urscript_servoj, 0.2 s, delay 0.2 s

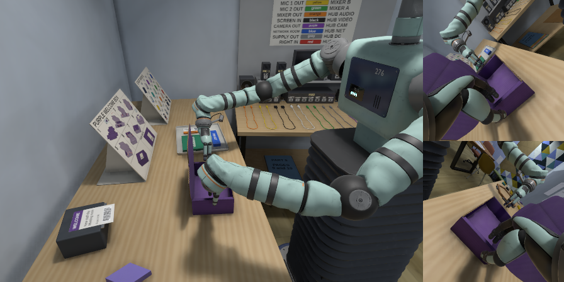R joints 50 34 -35 61 114 -87 -48, 551 -167 86, 4 5 -100, 3 100 5, 27, tips 13 20 104, 18 59 105, 4 59 105. L joints 49 19 -24 61 97 -91 -39, 550 77 89, 4 -5 -100, -4 100 -6, 27, tips 12 -19 105, 18 -59 106, 4 -59 105. Torso joints 297. Base. Camera 601 625 590, -8 -87 -48, -100 10 -2
servoj([0.8732, 0.5911, -0.6029, 1.0592, 1.9848, -1.5129, -0.8440]) # right
rq_move(171) # right
set_thumb([0.013, 0.020, 0.104]) # right
set_index([0.018, 0.059, 0.105]) # right
set_middle([0.004, 0.059, 0.105]) # right
servoj([0.8612, 0.3300, -0.4173, 1.0718, 1.6903, -1.5954, -0.6822]) # left
rq_move(170) # left
set_thumb([0.012, -0.019, 0.105]) # left
set_index([0.018, -0.059, 0.106]) # left
set_middle([0.004, -0.059, 0.105]) # left
set_torso([0.297])
set_base([0.000, 0.000, 0.0000])

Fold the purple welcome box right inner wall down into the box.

servoj([0.8535, 0.6004, -0.6034, 1.0914, 1.9716, -1.4945, -0.8277]) # right
rq_move(170) # right
set_thumb([0.012, 0.019, 0.104]) # right
set_index([0.017, 0.059, 0.105]) # right
servoj([0.8624, 0.3253, -0.4180, 1.0594, 1.6941, -1.5986, -0.7000]) # left
rq_move(169) # left
set_base([0.000, 0.000, 0.0003])
